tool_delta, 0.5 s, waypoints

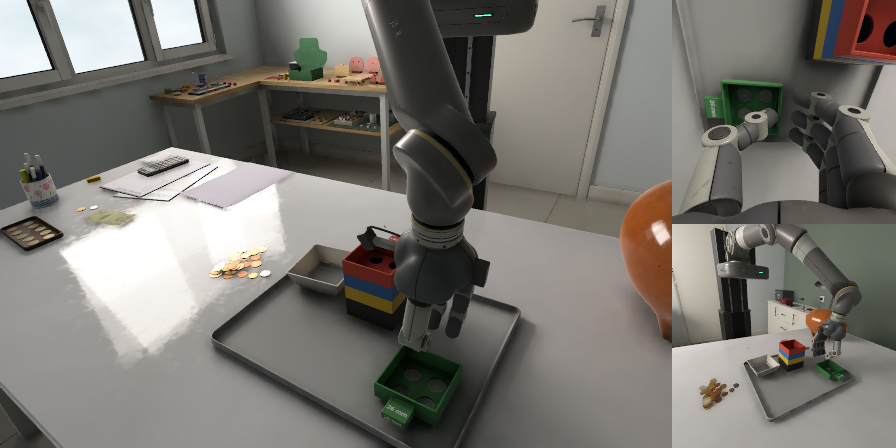R 97 435 468, 0 99 17, 53 -14 83, 17, tips 0 -21 175, 30 19 178, 0 19 178, -30 19 178. Base. Camera 1269, -4 48 88, 100 8 0

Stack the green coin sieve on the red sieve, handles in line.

R496495530500496505501t500500500i500500500m500500500r500500500 B500500500
